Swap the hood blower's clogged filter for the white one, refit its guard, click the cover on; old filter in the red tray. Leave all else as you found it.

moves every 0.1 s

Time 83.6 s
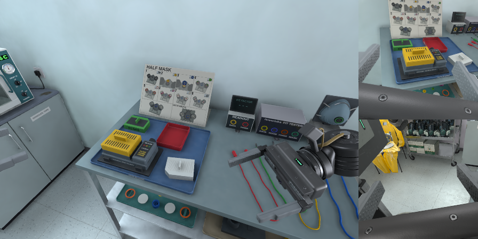C538 R528586299406526480478496597110e632602275 L391585331558519579579511439110e354613230

hold
B500500503
B500500511
B500500523
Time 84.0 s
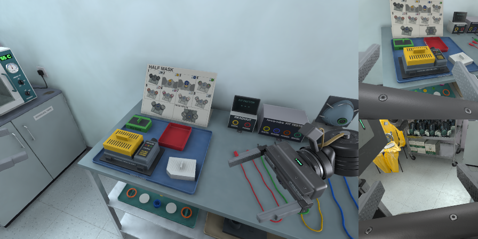C538 R528586299406526480478496597110e632602274 L391585331558519579579511439110e353613231

L499500499 B500500535
L498500499 B500500545
R498500500 B500500554
L499500499 B500500562
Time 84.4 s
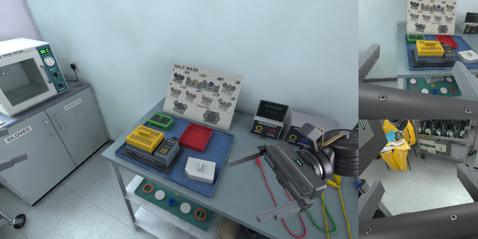C538 R528586299406526480478496597110e633602272 L390585331558519579579511439110e354613233

B500500568
B500500574
L499500499 B500500576
B500500580
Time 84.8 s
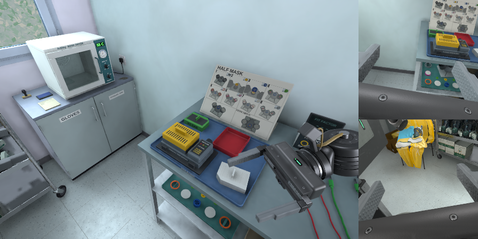C538 R528586299406526480478496597110e633602271 L390585330558519579579511439110e354613234

B500500578
B500500578
B500500575
B500500570
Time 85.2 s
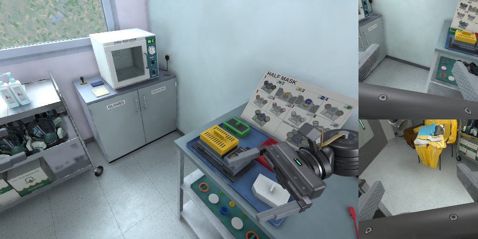C538 R528586299406526480478496597110e633602271 L390585330558519579579511439110e354613233

B500500563
B500500555
B500500546
L501499501 B500500536
